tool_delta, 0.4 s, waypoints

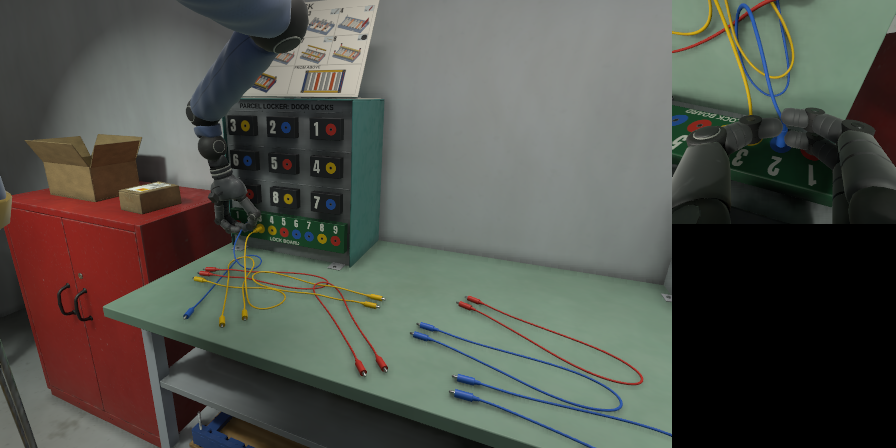R -280 388 1116, 23 97 10, -91 18 37, 0, tips 0 -13 159, 15 6 158, -15 12 160. Base. Camera 464, 0 31 95, 100 -1 0

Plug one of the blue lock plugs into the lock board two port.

R499499500500500500519t500490501i500516502m500510500 B501500500
